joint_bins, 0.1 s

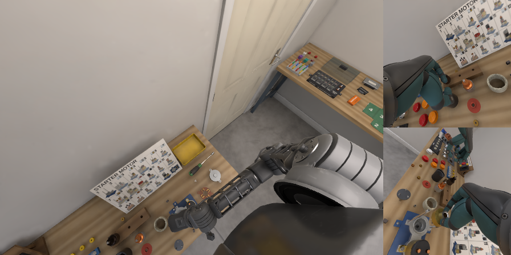R joints -1 27 -75 115 -12 -54 14, 187 59 219, 15 -7 -99, 42 91 0, 8, tips 15 30 125, 18 61 126, 7 45 63, -10 43 56. L joints -17 80 -59 129 -30 -50 105, 220 309 232, 0 0 -100, -100 0 0, 6, tips 18 -32 107, 18 -62 108, 7 -44 74, -10 -40 66. Torso joints 745. Base. Camera 200 -46 1027, 28 -32 -90, -75 -66 0

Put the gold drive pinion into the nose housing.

127 125 129 113 125 140 131 0 128 128 128 128 128 128 128 128 128 128 128 128 128 128 128 128 128 128 128 15 128 128 128 128 128 128 128 128 128 128 128 128 128 128 128 128
